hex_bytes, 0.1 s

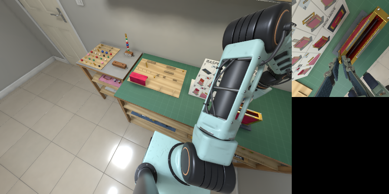R 565 561 305, 1 100 0, 46 0 -89, 13. Base. Camera 719, 0 85 52, 100 0 0

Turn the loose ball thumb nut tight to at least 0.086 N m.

800800800800800800CBF800800800
